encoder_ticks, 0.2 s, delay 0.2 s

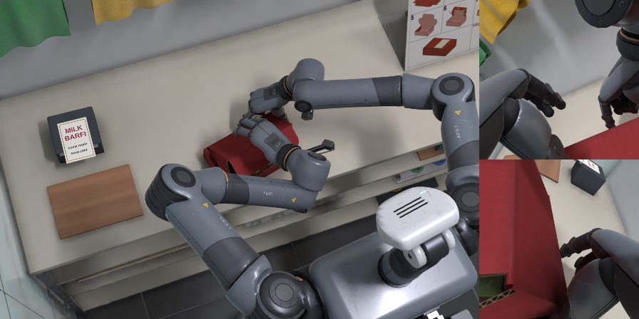R joints 66 44 -87 87 93 -34 -15, 583 -37 62, -10 -1 -99, 41 91 -5, 72, tips 17 -13 122, 29 105 123, 6 44 75, -13 40 67. L joints 83 38 -109 124 24 -103 137, 502 31 187, 36 13 -92, -87 -32 -38, 82, tips 17 13 122, 27 -86 128, 6 -86 125, -16 -85 124. Torso joints 780. Base. Camera -21 435 1779, 29 -20 -94, -42 -91 6
2803,2551,1061,3038,3104,1664,1876,72,17,-13,122,29,105,123,6,44,75,-13,40,67,2996,2477,806,3461,2317,881,3605,82,17,13,122,27,-86,128,6,-86,125,-16,-85,124,780,0,0,2048

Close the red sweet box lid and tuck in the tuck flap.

2804,2550,1062,3036,3105,1663,1875,71,17,-14,122,29,105,124,6,44,74,-13,40,67,2949,2430,758,3417,2275,885,3653,77,17,13,122,27,-79,128,6,-82,125,-16,-79,124,780,0,0,2048
